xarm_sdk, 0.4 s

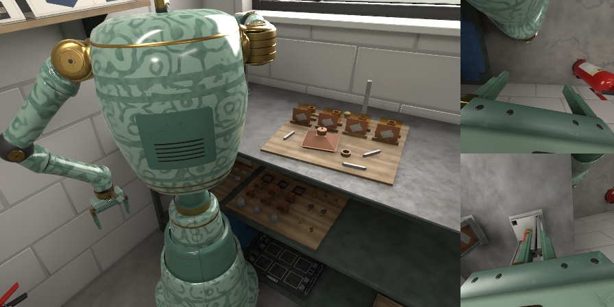R 505 -50 1033, -1 -1 -100, -70 72 0, 16. L 131 324 646, 1 1 -100, -56 83 0, 110. Base. Camera -825 -50 1497, 84 -9 -54, -14 -99 -6
right.set_servo_cartesian([504.5, -49.6, 1033.1, -179.8, -0.9, -135.9])
right.set_gripper_position(123)
left.set_servo_cartesian([131.3, 324.2, 646.1, 179.7, 0.5, -146.1])
left.set_gripper_position(850)
base.move(0.0, 0.0, 0.0)

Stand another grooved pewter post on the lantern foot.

right.set_servo_cartesian([503.5, -49.8, 1024.9, -179.7, -0.9, -135.9])
right.set_gripper_position(0)
left.set_servo_cartesian([131.2, 324.2, 646.1, 179.7, 0.5, -146.1])
base.move(0.0, -0.1, 0.0)
